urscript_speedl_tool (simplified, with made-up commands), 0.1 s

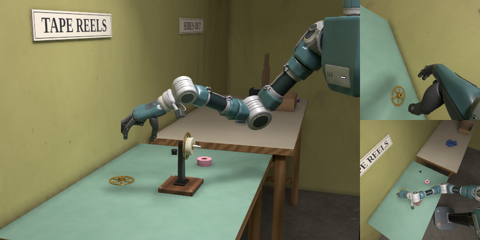R -137 358 1429, -27 90 35, -96 -21 -20, 73, tips 15 2 124, 24 90 125, 6 91 125, -10 41 66, -21 39 59. Base. Camera 541, 0 21 98, 100 0 0

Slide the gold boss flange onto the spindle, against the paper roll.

speedl(in_tool([-0.073, 0.075, 0.165, 0.31, 0.42, 0.39]), a=5)
rq_move(61)
set_thumb([0.000, 0.000, 0.000])
set_index([0.000, 0.000, 0.000])
set_middle([0.000, 0.000, 0.000])
set_ring([0.000, 0.000, 0.000])
set_little([0.000, 0.000, 0.000])
set_base([0.000, 0.000, 0.00])
